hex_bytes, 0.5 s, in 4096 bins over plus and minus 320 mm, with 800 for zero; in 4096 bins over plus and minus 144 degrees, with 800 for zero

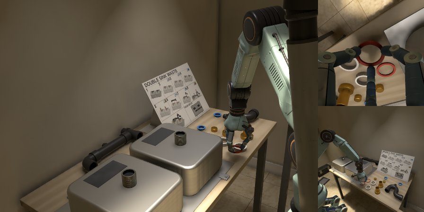R 287 672 1126, 0 100 0, -99 0 12, 44, tips 0 -30 146, 26 14 146, -26 15 146. Base. Camera 725, -2 39 92, 100 5 0

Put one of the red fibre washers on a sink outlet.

8D781E485800800800CB1800800800800800800800800800800800800
